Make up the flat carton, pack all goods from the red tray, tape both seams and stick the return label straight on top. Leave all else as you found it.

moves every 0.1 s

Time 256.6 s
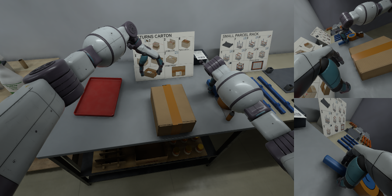C548 R609666415500600500594500534056t521520653i529596655m505596654e618614294 L506634419503598479402498478075t521490653i530395654m506394654e435571326 E492549

R500490500
R500479500
R500470500e507490504
R500469500e507489505
R500469500e506489505
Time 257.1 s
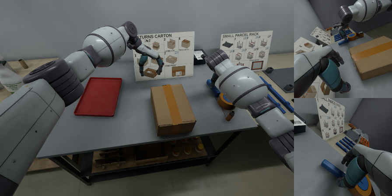C548 R609655415500600501594500534056t521520653i529596655m505596654e620611295 L506634419503598479402498478075t521490653i530395654m506394654e435571326 E492549

R500471500
R500480500
R500491500
hold
hold
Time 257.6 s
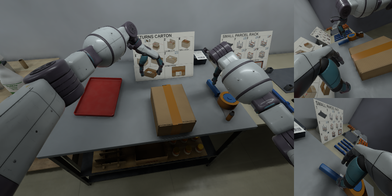C548 R609647415500600500594500534056t521520653i529596655m505596654e621609296 L506634419503598479402498478075t521490653i530395654m506394654e435571326 E492549

hold
hold
hold
R500500499
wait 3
R486496492501488496500t500504500i500496500m500497500 L483498487501499500500t500497500i500504500m500503500
